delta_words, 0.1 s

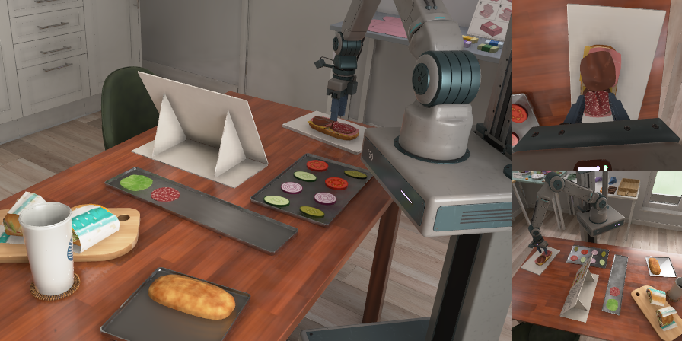R 292 639 1684, -1 100 0, 55 0 84, 44. Base. Camera 717, 2 45 89, 100 -5 0

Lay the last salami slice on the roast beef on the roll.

R up 10 near 2 close 1 B500500500
